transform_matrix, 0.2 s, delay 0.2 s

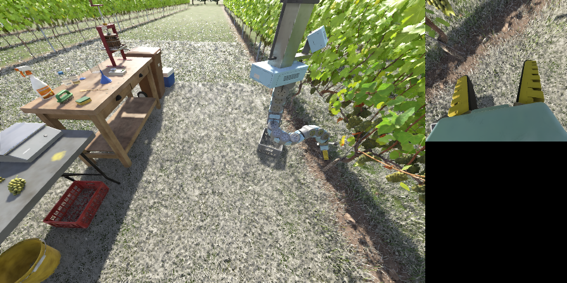R 419 -440 605, 32 -46 -83, -82 -57 0, 92. Base. Camera -852 -670 1557, 35 62 -70, 88 -48 2
matrix: 0.474 -0.821 0.318 0.419 -0.679 -0.570 -0.462 -0.440 0.561 0.003 -0.828 0.605; gripper: 0.092
base: 0.000 0.000 0.000

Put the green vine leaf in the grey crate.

matrix: 0.474 -0.821 0.318 0.418 -0.679 -0.571 -0.462 -0.440 0.560 0.003 -0.828 0.605
base: 0.047 -0.028 0.000
